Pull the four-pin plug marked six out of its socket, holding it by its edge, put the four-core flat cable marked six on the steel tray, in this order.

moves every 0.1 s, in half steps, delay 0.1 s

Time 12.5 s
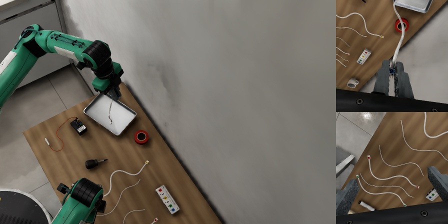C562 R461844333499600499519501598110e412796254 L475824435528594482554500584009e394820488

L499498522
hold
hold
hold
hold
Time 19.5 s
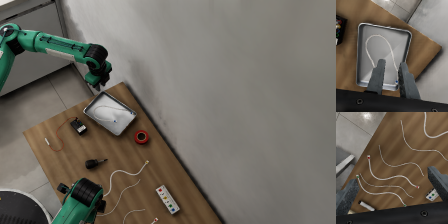C562 R461844333499600499519501598110e412796254 L453870471500600500558500581022e367834499

hold
hold
hold
hold
hold
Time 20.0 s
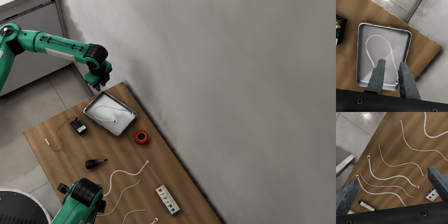C562 R461844333499600499519501598110e411796254 L453871471500600500558500581022e367834499

hold
hold
hold
hold
hold
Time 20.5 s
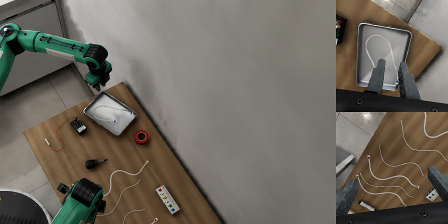C562 R461844333499600499519501598110e411796254 L453871471500600500558500581022e367834499

hold
hold
hold
hold
hold
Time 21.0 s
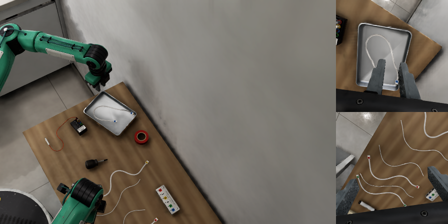C562 R461844333499600499519501598110e412796254 L453871471500600500558500581022e367834499

done
